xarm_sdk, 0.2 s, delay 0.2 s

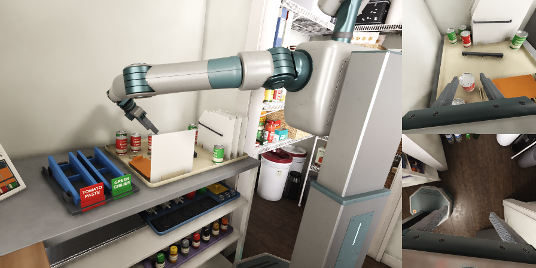R 278 -497 143, 0 0 -100, 0 -100 0, 128. L 602 515 126, 22 -66 -72, -95 -32 1, 66. Base. Camera -527 752 467, 87 -40 -29, -39 -92 10
right.set_servo_cartesian([278.2, -497.3, 143.0, -180.0, 0.1, 0.0])
right.set_gripper_position(850)
left.set_servo_cartesian([602.0, 515.0, 126.0, 179.5, -44.2, -70.9])
left.set_gripper_position(440)
base.move(0.0, 0.0, 0.0)

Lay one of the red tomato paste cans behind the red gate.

right.set_servo_cartesian([278.1, -497.3, 143.0, -179.9, 0.1, 0.0])
left.set_servo_cartesian([619.5, 502.1, 115.2, 179.9, -44.7, -71.0])
base.move(0.0, -0.1, 0.0)
